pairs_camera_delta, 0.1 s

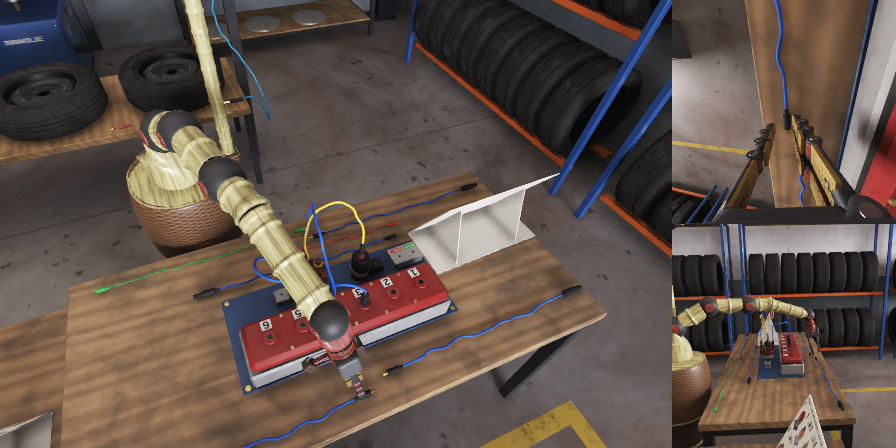R 52 400 958, 23 74 64, -37 -54 76, 28. Base. Camera 1059, 1 -66 -75

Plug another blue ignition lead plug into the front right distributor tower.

position x=+8 y=+17 z=+17 rotation rx=+0.1 ry=-0.8 rz=-2.4 | base forward=+0 left=+0 turn_left=+0.0
